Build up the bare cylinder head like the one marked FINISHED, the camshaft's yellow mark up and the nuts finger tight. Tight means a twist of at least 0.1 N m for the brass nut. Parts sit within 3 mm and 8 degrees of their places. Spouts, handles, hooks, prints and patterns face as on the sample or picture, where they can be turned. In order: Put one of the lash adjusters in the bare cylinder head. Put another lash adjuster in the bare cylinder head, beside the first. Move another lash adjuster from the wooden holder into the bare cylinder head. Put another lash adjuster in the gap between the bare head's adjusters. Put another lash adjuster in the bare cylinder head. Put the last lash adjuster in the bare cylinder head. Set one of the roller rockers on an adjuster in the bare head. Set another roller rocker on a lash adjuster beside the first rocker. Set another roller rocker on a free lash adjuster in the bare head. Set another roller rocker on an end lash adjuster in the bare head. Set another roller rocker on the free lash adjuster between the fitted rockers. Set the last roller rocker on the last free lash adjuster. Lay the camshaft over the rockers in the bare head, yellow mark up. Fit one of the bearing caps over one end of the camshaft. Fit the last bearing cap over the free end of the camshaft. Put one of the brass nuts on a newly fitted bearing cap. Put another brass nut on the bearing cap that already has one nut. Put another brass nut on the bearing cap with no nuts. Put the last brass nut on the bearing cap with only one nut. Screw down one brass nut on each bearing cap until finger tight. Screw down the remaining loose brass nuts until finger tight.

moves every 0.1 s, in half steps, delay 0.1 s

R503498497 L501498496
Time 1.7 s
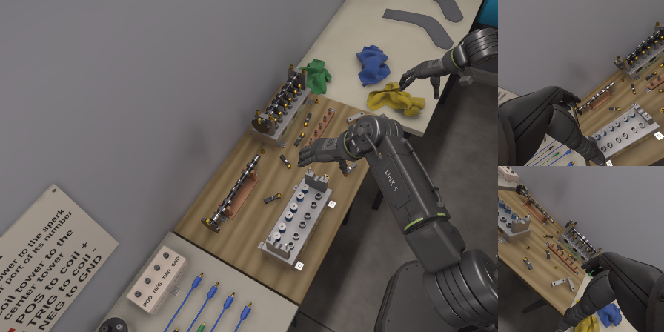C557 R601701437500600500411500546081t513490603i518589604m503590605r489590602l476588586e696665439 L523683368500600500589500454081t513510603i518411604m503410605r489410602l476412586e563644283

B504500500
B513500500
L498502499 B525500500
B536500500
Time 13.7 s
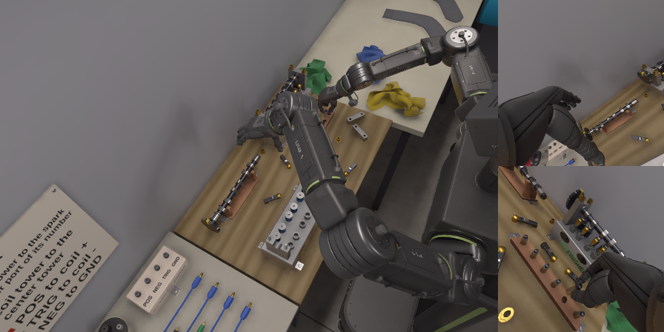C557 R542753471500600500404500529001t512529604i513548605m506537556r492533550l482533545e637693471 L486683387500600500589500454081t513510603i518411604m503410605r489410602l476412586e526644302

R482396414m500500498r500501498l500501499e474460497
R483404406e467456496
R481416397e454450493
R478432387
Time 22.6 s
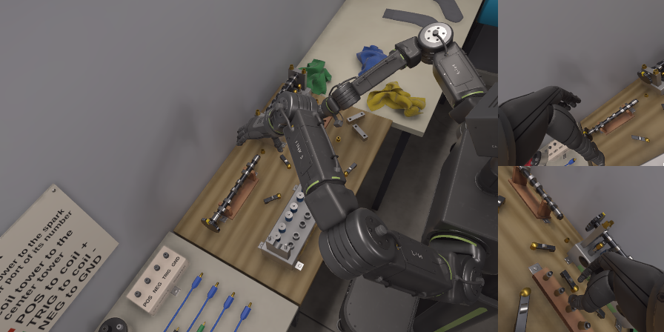C557 R528756452500600500404500528014t512521605i512559605m505536562r491534555l482532550e617686470 L486683386500600500589500454081t513510603i518411604m503410605r489410602l476412586e526644301

hold
hold
R499510494502500501500
R499524492
R499534489
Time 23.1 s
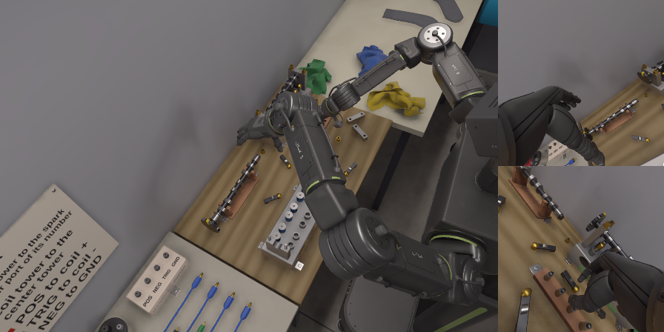C557 R527757452500600500404500528014t512521605i512559605m505536562r491534555l482532550e617686470 L486683386500600500589500454081t513510603i518411604m503410605r489410602l476412586e526644301

R499536489
R500534490e486512499
R501530493e484510497
R501526496
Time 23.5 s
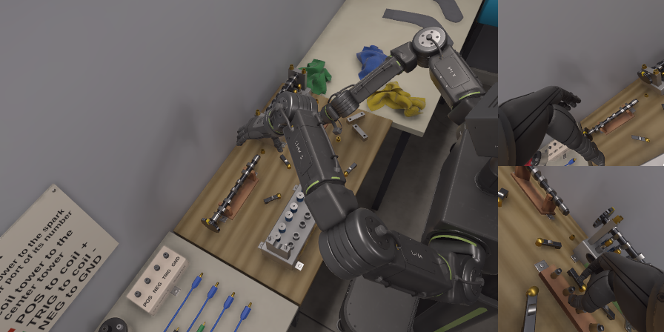C557 R527763450500600500404500528014t512521605i512559605m505536562r491534555l482532550e615689470 L486683386500600500589500454081t513510603i518411604m503410605r489410602l476412586e526644301

R501522496
R500514497
hold
hold
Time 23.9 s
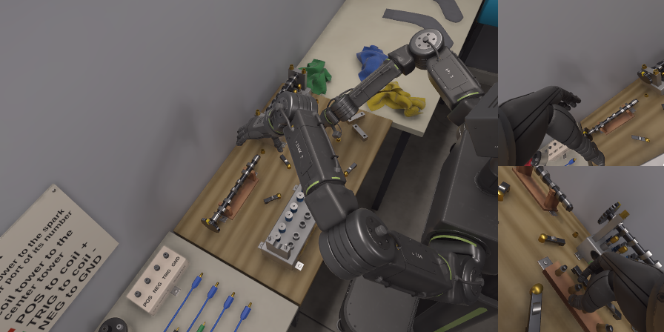C557 R527767450500600500404500528014t512521605i512559605m505536562r491534555l482532550e613691470 L486683386500600500589500454081t513510603i518411604m503410605r489410602l476412586e526644301

hold
Rt500503500i500498500
Rt500505500i500495500
Rt500505500
Rt500505500i500495500
Rt500505500i500495500
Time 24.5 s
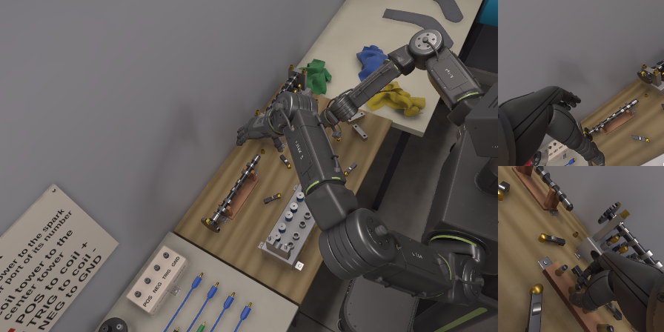C557 R527767450500600500404500528009t513525605i513555605m505536562r491534555l482532550e613691470 L486683386500600500589500454081t513510603i518411604m503410605r489410602l476412586e526644301

Rt500505500i501495500
Rt500505500i501495500
Rt500501500i500497500
Rt501505498i501494498m500500499
